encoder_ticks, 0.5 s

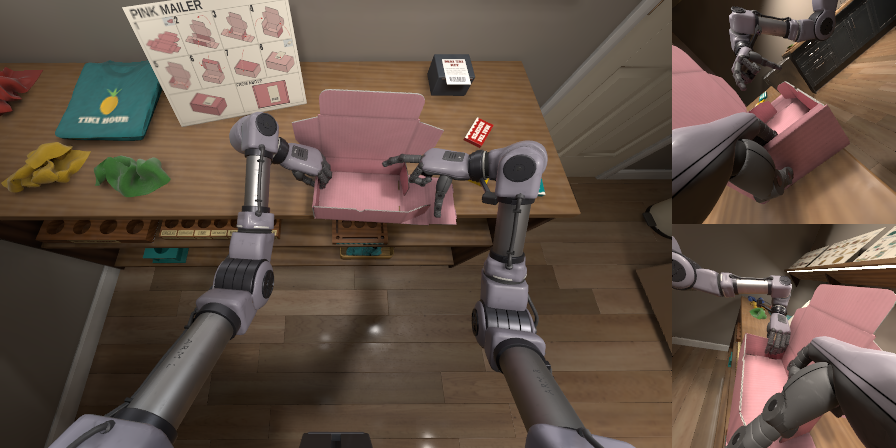R joints 26 18 105 71 -97 -28, 526 -187 974, -8 37 -93, 50 82 28, 96, tips 47 -32 110, 22 42 64, 5 137 116, -11 37 58, -27 36 55. L joints 42 -8 69 44 -104 -75, 586 57 894, -1 -19 -98, 7 98 -19, 3, tips 16 -43 121, 22 -60 124, 5 -61 123, -12 -62 121, -32 -64 110. Torso joints 519. Base. Head 0 69. Camera 217 0 1526, 36 0 -93, 0 -100 0
2347,2252,3239,2853,942,1735,96,47,-32,110,22,42,64,5,137,116,-11,37,58,-27,36,55,2524,1958,2833,2546,862,1194,3,16,-43,121,22,-60,124,5,-61,123,-12,-62,121,-32,-64,110,519,0,0,2048,2049,2829

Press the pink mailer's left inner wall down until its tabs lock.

2444,2151,3174,2793,798,1549,96,47,-32,110,21,42,64,5,137,115,-11,37,58,-27,36,55,2516,1957,2832,2543,864,1193,0,20,-64,110,21,-46,118,5,-55,121,-12,-59,120,-31,-62,109,518,0,0,2048,2048,2829
